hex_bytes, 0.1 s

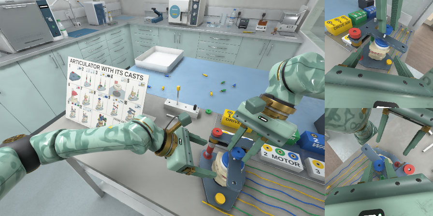R 200 326 193, -34 90 -27, -62 1 79, 31. L 126 370 201, 87 50 -1, 0 -1 -100, 89. Base. Head 0 42. Camera 513, 0 67 74, 100 0 0

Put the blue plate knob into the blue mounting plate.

7F980080D801807802CF180080080080080080030A800800800800800
